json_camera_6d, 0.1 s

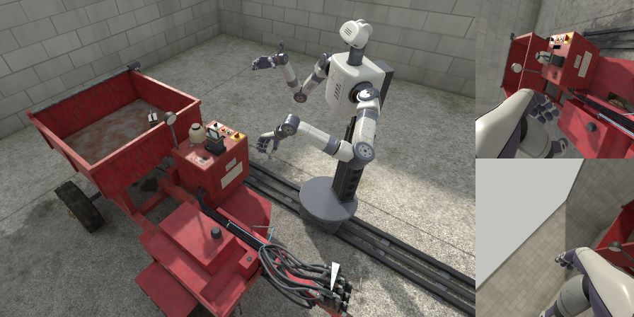R 154 -540 1622, -11 63 -77, -98 -18 -1, 96, tips 15 -12 123, 21 106 124, 4 106 125, -13 107 122, -28 104 102. L 144 -25 1368, -26 87 42, 44 49 -75, 40, tips 15 -20 124, 21 -75 125, 4 -74 125, -13 -75 121, -27 -77 109. Base. Camera 2092, -6 -72 -69
{"right": {"position": [0.154, -0.540, 1.622], "rotation": [0.139, -0.758, -0.638, -0.984, -0.176, -0.006], "gripper": 0.096, "thumb": [0.015, -0.012, 0.123], "index": [0.021, 0.106, 0.124], "middle": [0.004, 0.106, 0.125], "ring": [-0.013, 0.107, 0.122], "little": [-0.028, 0.104, 0.102]}, "left": {"position": [0.144, -0.025, 1.368], "rotation": [0.861, 0.008, 0.509, 0.440, 0.489, -0.753], "gripper": 0.040, "thumb": [0.015, -0.020, 0.124], "index": [0.021, -0.075, 0.125], "middle": [0.004, -0.074, 0.125], "ring": [-0.013, -0.075, 0.121], "little": [-0.027, -0.077, 0.109]}, "base": [0.000, 0.000, 0.000]}

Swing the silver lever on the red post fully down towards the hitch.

{"right": {"position": [0.154, -0.540, 1.623], "rotation": [0.138, -0.757, -0.638, -0.984, -0.176, -0.004], "gripper": 0.096, "thumb": [0.015, -0.012, 0.123], "index": [0.021, 0.106, 0.124], "middle": [0.004, 0.106, 0.125], "ring": [-0.013, 0.107, 0.122], "little": [-0.028, 0.104, 0.102]}, "left": {"position": [0.144, -0.025, 1.368], "rotation": [0.862, 0.008, 0.507, 0.440, 0.488, -0.754], "gripper": 0.040, "thumb": [0.015, -0.020, 0.124], "index": [0.021, -0.075, 0.125], "middle": [0.004, -0.075, 0.125], "ring": [-0.013, -0.075, 0.121], "little": [-0.027, -0.077, 0.109]}, "base": [-0.035, 0.044, 0.125]}
